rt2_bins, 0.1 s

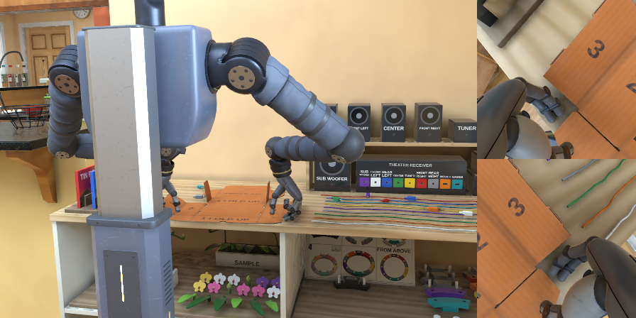R 456 -233 26, -7 42 -90, 33 -84 -42, 33, tips 15 23 124, 24 71 125, 6 71 125, -10 40 66, -21 39 59. L 432 131 26, 0 -43 -91, -21 -88 42, 34, tips 15 -22 124, 24 -71 125, 7 -71 125, -10 -40 66, -22 -39 59. Base. Camera -1089 -504 479, 95 25 -17, 25 -97 -3

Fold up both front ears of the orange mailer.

0 128 131 128 128 128 128 167 128 128 128 128 128 128 128 128 128 128 128 128 128 128 128 129 125 127 128 128 128 165 128 128 128 128 128 128 128 128 128 128 128 128 128 128 128 128 128 128
